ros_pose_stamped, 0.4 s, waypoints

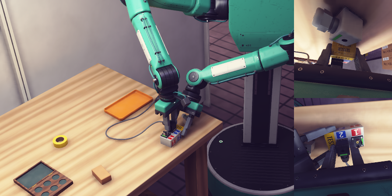R 599 -358 63, -1 1 -100, 88 -48 -1, 32. L 580 -337 21, 60 -32 -73, 48 88 0, 49. Camera 2032 -100 1175, -81 -19 -56, -17 98 -9
right_pose: {position: {x: 0.5988, y: -0.3583, z: 0.0626}, orientation: {x: -0.859, y: -0.511, z: 0.001, w: 0.005}}
right_gripper: {position: 0.0323}
left_pose: {position: {x: 0.5802, y: -0.3369, z: 0.0206}, orientation: {x: 0.228, y: 0.902, z: -0.089, w: 0.355}}
left_gripper: {position: 0.0495}

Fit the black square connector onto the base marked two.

right_pose: {position: {x: 0.5999, y: -0.3583, z: 0.1148}, orientation: {x: -0.860, y: -0.511, z: 0.001, w: 0.004}}
right_gripper: {position: 0.0324}
left_pose: {position: {x: 0.5788, y: -0.3365, z: 0.0184}, orientation: {x: 0.230, y: 0.905, z: -0.087, w: 0.347}}
left_gripper: {position: 0.0645}
